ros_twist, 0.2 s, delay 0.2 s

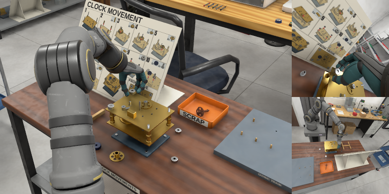R 504 288 119, 0 0 -100, 94 -33 0, 23, tips 11 21 105, 20 56 106, 5 56 105. Base. Camera -143 -296 702, 63 52 -57, 63 -78 -1

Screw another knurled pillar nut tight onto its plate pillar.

twist: {linear: {x: -0.001, y: -0.002, z: -0.005}, angular: {x: -0.02, y: 0.01, z: 1.82}}
gripper: {position: 0.023}
thumb: {thumb_x: 0.000, thumb_y: 0.000, thumb_z: 0.000}
index: {index_x: 0.000, index_y: 0.000, index_z: 0.000}
middle: {middle_x: 0.000, middle_y: 0.000, middle_z: 0.000}
cmd_vel: {linear: {x: 0.000, y: 0.000}, angular: {z: 0.00}}
